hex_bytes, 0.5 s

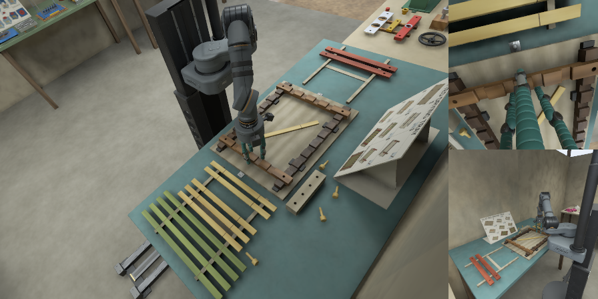R -36 841 605, 0 100 0, -97 0 24, 53. Base. Camera 869, -15 78 61, 98 18 0

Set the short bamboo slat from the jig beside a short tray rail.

7E47FA6D98018007C3AAC800800800
